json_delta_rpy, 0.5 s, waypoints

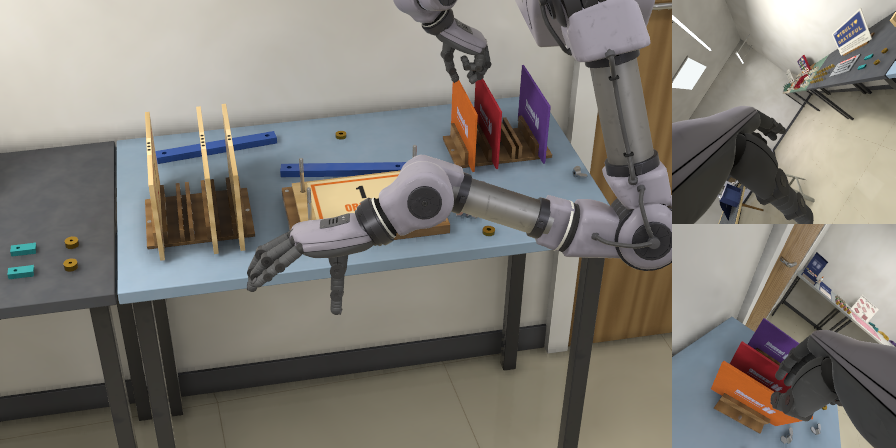R 58 -455 184, 1 -2 -100, -100 -6 0, 17, tips 15 31 124, 22 63 125, 5 63 125, -11 40 66, -27 37 60. L 432 342 310, 41 23 -89, -91 21 -36, 96, tips 15 12 123, 26 -105 124, 5 -106 125, -16 -106 122, -40 -102 103. Base. Camera 445 1501 1264, -5 -81 -59, -100 8 -3

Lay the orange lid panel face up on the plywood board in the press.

{"right": {"position": {"x": -3.1, "y": -1.5, "z": -20.6}, "rotation": {"roll": 0.8, "pitch": 0.1, "yaw": 1.4}, "grip": 0.19, "thumb": {"thumb_x": 0.1, "thumb_y": -0.2, "thumb_z": 0.0}, "index": {"index_x": -0.1, "index_y": 0.2, "index_z": 0.0}, "middle": {"middle_x": 0.0, "middle_y": -0.3, "middle_z": 0.5}, "ring": {"ring_x": 0.0, "ring_y": -0.2, "ring_z": 0.4}, "little": {"little_x": -0.1, "little_y": 0.2, "little_z": 0.3}}, "left": {"position": {"x": 0.1, "y": 0.1, "z": 0.2}}, "base": {"forward": 0.2, "left": 0.2, "turn_left": 0.0}}
